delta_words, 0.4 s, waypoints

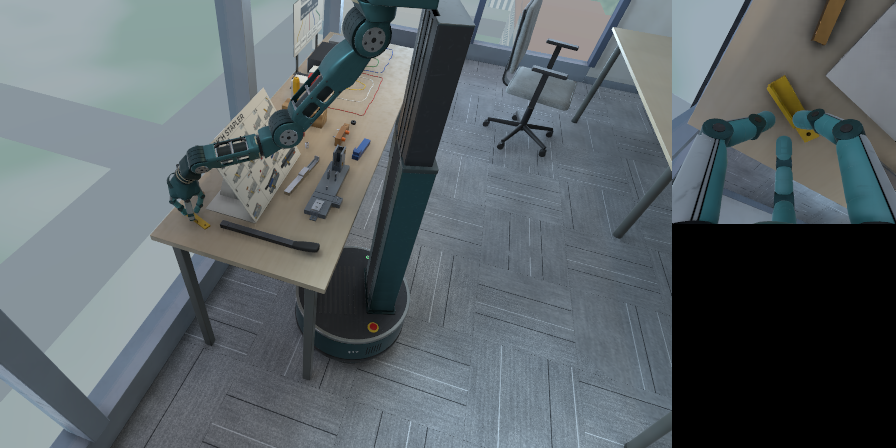R -414 980 956, 0 100 0, 99 0 -16, 23, tips 0 -20 153, 17 10 153, -18 10 152. Base. Camera 1024, 5 72 69, 100 -7 0

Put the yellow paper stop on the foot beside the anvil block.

R right 1 down 23 away 1 tipaway 0 open 1t500500500i500500500m500500500 B500500500
